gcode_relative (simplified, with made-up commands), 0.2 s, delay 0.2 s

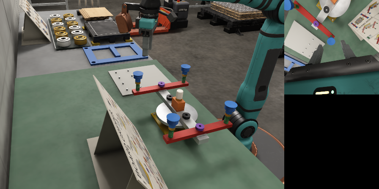R 585 -66 279, 1 0 -100, 57 82 1, 55. Base. Camera 942 716 632, -34 -77 -54, -92 38 4

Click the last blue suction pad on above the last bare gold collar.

G91 G1 X-26.7 Y35.1 Z5.5
